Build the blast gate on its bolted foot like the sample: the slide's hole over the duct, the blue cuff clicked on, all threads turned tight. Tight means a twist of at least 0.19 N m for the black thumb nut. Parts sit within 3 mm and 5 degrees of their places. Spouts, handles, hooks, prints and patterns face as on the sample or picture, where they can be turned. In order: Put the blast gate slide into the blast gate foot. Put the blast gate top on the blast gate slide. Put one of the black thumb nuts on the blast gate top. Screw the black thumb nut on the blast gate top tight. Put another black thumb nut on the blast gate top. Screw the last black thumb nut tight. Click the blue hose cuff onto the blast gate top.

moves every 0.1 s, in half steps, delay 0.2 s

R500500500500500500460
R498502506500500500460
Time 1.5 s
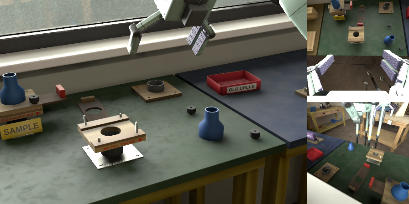C524 R504559441469585543589510545120e569534487

R494506513500500500460
R485516527498500499460
R476524543497502497460
R469536558497502497465
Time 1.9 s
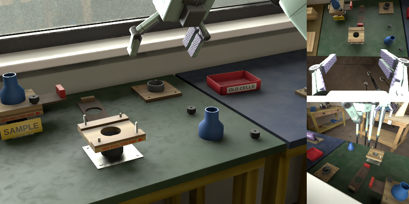C524 R503560443469585542589510545107e569535488

R462548571498502496500e505542534
R459554578497502495500
R457554577495502496500
R460556577495504496500
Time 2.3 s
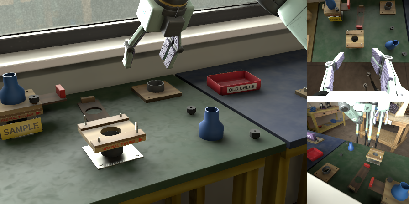C524 R495569456473587541590508543070e570542494

R459558578497504495500
R457560577497502495500
R460560574495502496500e494544519
R463560574495502496500e494544516
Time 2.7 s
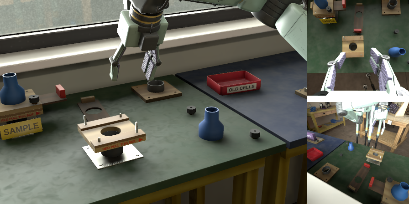C524 R486582474478590539591505541067e571550500

R460564574495502496500e492540512
R461564572495504496500e488538508
R461568572495504496500e482540506
R462568568497502497500
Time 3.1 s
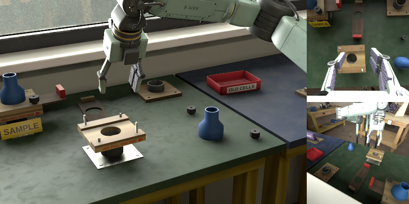C524 R477596490482592535592503539067e570559503

R465570565497502497500
R470570556498502496500
R477562541
R483546525500500500500
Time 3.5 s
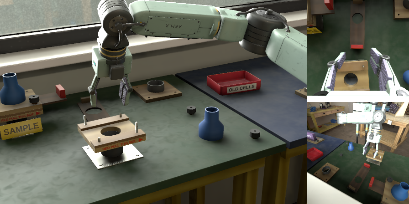C524 R470611505487594533593501537067e566568504

R492530512
R498518506
R499506502500502500500
hold
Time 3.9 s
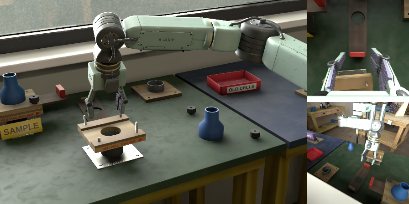C524 R467621510488594532593500536067e563574504

hold
R500500500
R500506500
R499516502
R499526504
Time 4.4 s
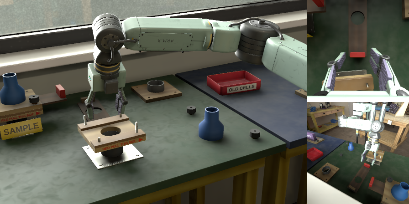C524 R467621510488594532593500536067e563574503

R498532506
R499528504
R500520503500498500471
R499510502
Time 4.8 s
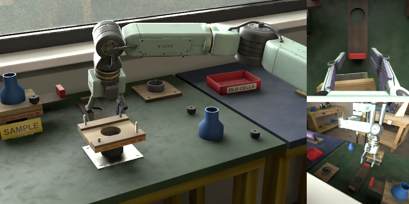C524 R466626511488594532593500536067e563576504

R500504500
hold
R500500500
hold
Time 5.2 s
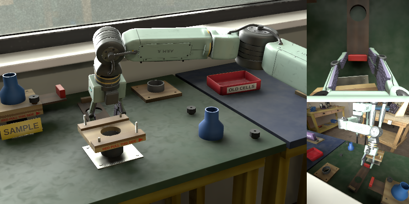C524 R466629512488594532593500536053e563578504

hold
R500492500500500500490
R500480500
R508460497
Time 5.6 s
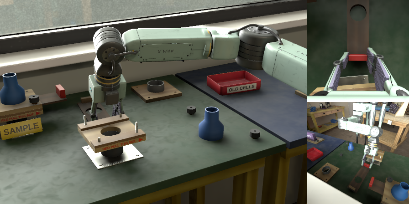C524 R466629512488594532593500536048e563578504

R519444493
R532430488500494500500
R541422483500482500500
R548420481500458500500
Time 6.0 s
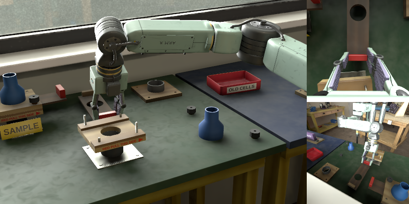C524 R468621511488594532593500536048e565574504

R550424479500436500500e571484525
R551426478500422500500
R555430476501416498500
R556438475501418498500
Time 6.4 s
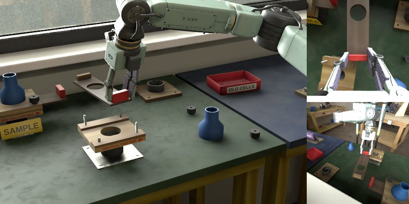C524 R478604507478594527578500562048e577568509

R560448473500418500500
R566474473500418500500e557536517
R566502473500420500500
R547534480500430500500
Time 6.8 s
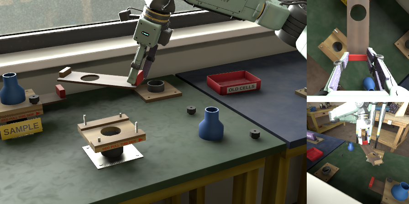C524 R491591501467594510526499597048e593568513

R527554487498440499500
R512558492498454499500
R505548497499466502500
R501532498499480502500
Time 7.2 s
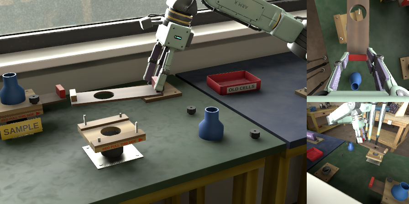C524 R502596496467594491472499596048e601580516

R500520500500492500500
R500510500
hold
R500498500499500502500
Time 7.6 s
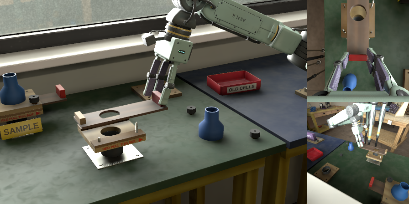C524 R502604496470594485456500590048e602586516

hold
R500500500
R500508500
R500516500
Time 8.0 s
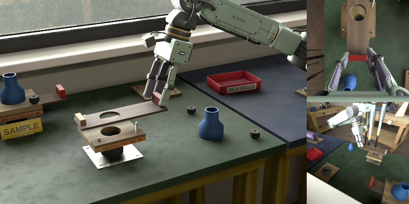C524 R502605496469594485456500590048e602586516

R500520500
R500522500
R500522500
R500522500
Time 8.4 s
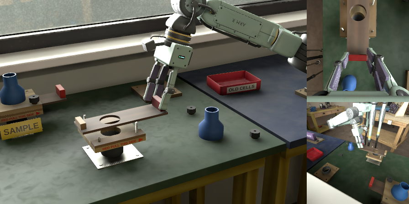C524 R502608496469594485456500590048e602588516

R500518500
R500514500
hold
hold
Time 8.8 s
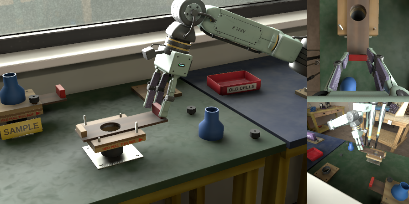C524 R502613496469594485456500590048e603591516

hold
R500500500500500500516
hold
hold
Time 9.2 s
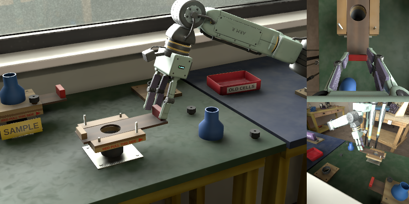C524 R502614496469594485456500590048e603591516

hold
hold
hold
hold
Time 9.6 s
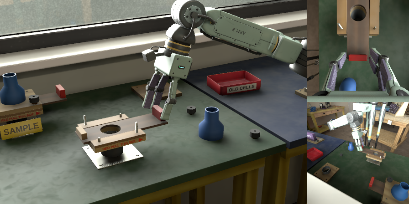C524 R502614496469594485456500590064e603591516

hold
R503490500
R503476503e497494500
R505460510500504503500
R504450522499510504500
R505464546496520507500
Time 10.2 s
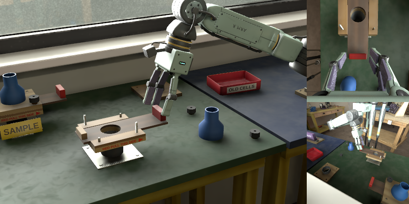C524 R503610497469594485456500590064e603590516

R503486569495530512511
R503502576497536513500
R503506576497538513500
R502508568498536514500
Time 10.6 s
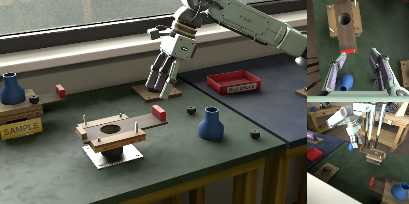C524 R504604508460591489473500596066e607588516

R502508565499536513500e527524497
R502508562501536514500
R500510561501536514500
R502510562502536513500
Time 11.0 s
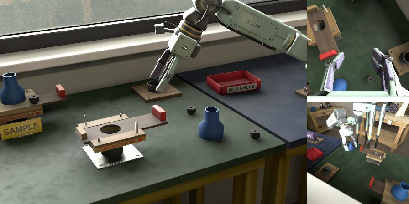C524 R504605523450587500501500600075e614593516

R502510562504536514500
R502512562505536515500
R501512559504536514500
R500512561505536512500
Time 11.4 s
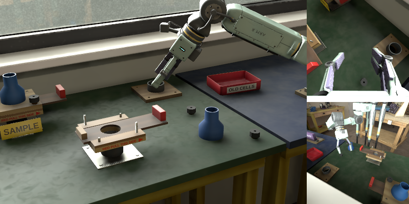C524 R504608537443581517528500596075e619596515

R503514564508536512500
R503516564508536512500
R502514565509536511500
R499518565509536511500
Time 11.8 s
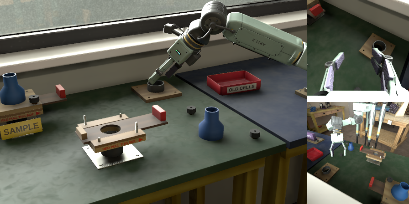C524 R505611551443574536553500585075e622600514

R500520567509534511500
R500524567509532508500
R499524560510528506500
R497520540507520504500
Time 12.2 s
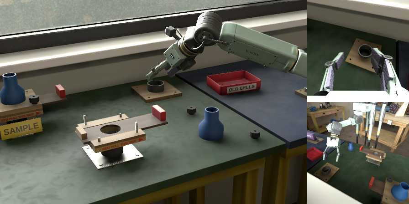C524 R505615566449567555574501568075e620603514

R499514520503512503500
R499508507
R499504502
hold
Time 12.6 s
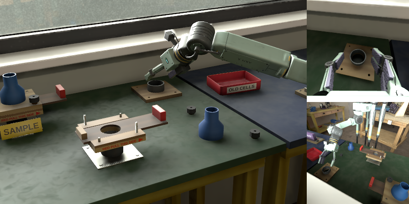C524 R505619574455563563582501557075e616605514

hold
R496506505
R494514510
R490524515
R490530515
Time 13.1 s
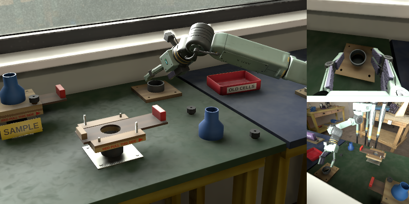C524 R504620575455563563582500557075e616606514

R494526510
R497518503502500501471
R500510500
R500506500
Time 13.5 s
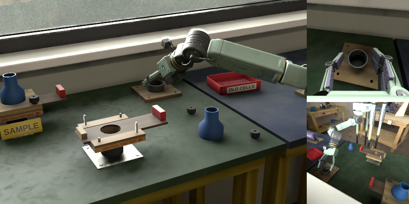C524 R502626577455563563582500557075e614608513

hold
hold
hold
hold
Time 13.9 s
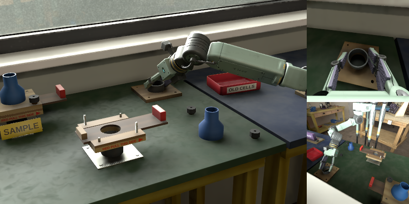C524 R502627577455562564582500557055e614609513

hold
hold
R500490500
R500478497
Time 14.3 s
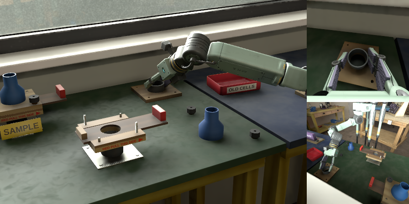C524 R502627577455562564582500557054e614609513

R494464482
R489454464
R481452439
R476454421
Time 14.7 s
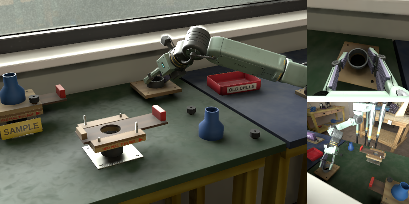C524 R501621574455562564582501557054e614607514

R472458410
R471460406500498500500
R470464403
R470468403
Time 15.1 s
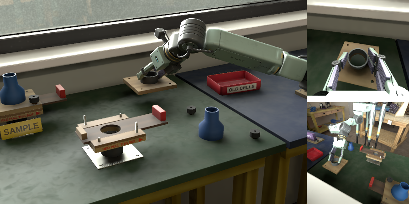C524 R496611557455562564582500558054e610603515

R469470402
R470472403498498499500
R472474401
R470474400
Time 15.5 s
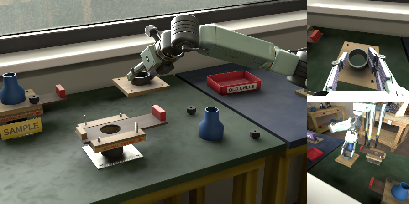C524 R490604536454562563581500558054e602598515

R469478402e446452495
R469480402500498500500e448426492
R472482404e451422486
R472486401e446422480
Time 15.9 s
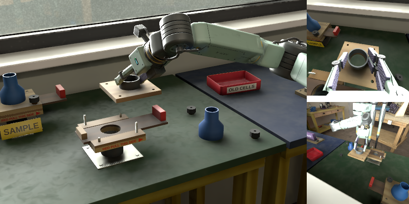C524 R483599514454563563581500559054e590591514

R470492403e444422473
R471494406500498500500e441432467
R474504417e447454470
R481514436e458462472
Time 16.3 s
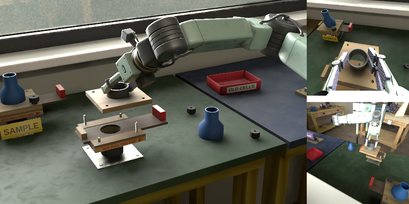C524 R477597492453562563580500559054e578573510

R490520465e479478484
R496518486
R500512497
hold
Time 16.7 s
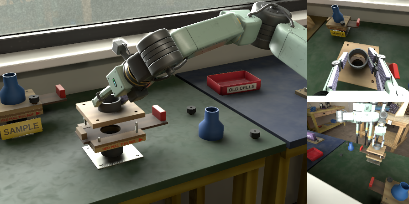C524 R473600480453562563580500560054e568565504

hold
hold
R500504500
R500508500500498500500
R500514500
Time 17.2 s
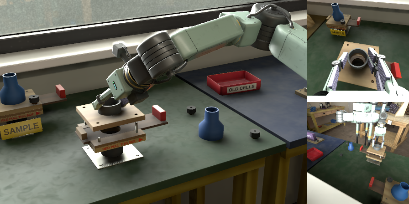C524 R473601480453563562580500560054e568565504

R502516501
R500520500
R500522500
R500522500
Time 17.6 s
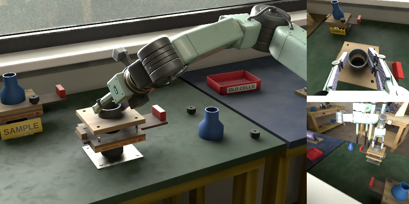C524 R473604480452562562579501561054e568567505

R500520500
R500518500
R500512500
hold
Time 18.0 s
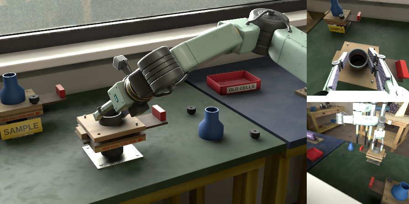C524 R473608480452563562579500561054e568569505

hold
R500502500500500500517
hold
R500500500
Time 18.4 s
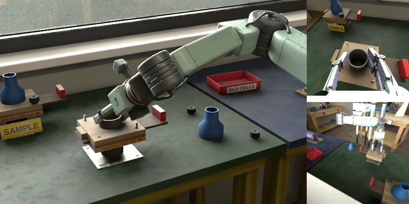C524 R473610480452562562579501561054e568570505

hold
hold
hold
hold
